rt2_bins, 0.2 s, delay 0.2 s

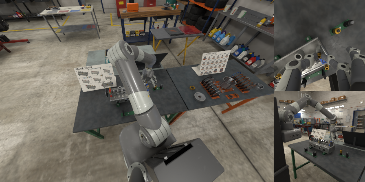R 548 -264 206, 1 0 -100, -75 -66 0, 8, tips 0 -17 176, 30 95 176, 0 14 178, -30 95 176. Base. Head -26 55. Camera 6 125 959, 52 -25 -82, -44 -90 0

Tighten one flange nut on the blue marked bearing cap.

0 127 128 128 128 128 44 255 128 126 129 128 128 128 128 130 129 128 128 128 128 128 128 128 128
